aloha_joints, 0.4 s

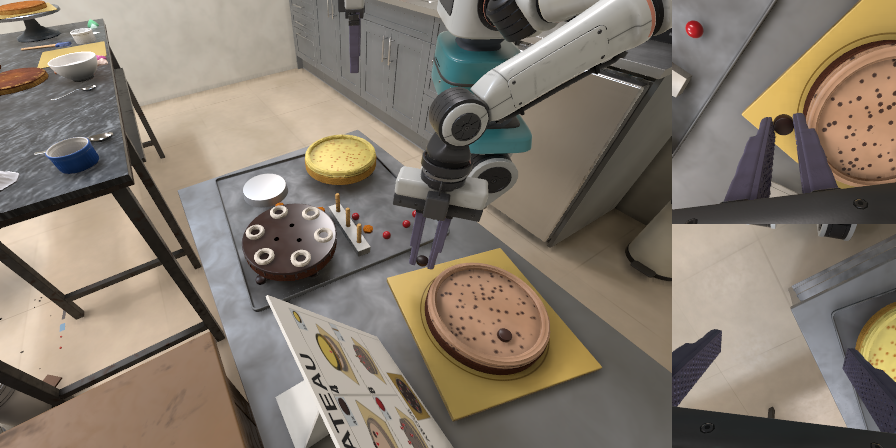R joints 95 16 -79 105 -82 100 -90, 373 -15 218, 0 0 -100, 0 100 0, 128. L joints 42 119 -73 109 -83 56 -112, 225 616 86, 4 11 -99, -97 26 -1, 21. Torso joints 355. Base. Camera 332 985 545, 9 -70 -71, -100 -8 -5
[0.728, 2.081, -1.267, 1.903, -1.453, 0.973, -1.947, 0.16, 1.658, 0.286, -1.384, 1.831, -1.432, 1.752, -1.576, 1.00, 0.355, 0.000, 0.000, 0.000]

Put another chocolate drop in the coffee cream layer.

[0.765, 2.248, -1.477, 1.918, -1.364, 0.847, -2.093, 0.13, 1.658, 0.285, -1.385, 1.830, -1.433, 1.752, -1.577, 1.00, 0.355, 0.000, 0.000, 0.000]
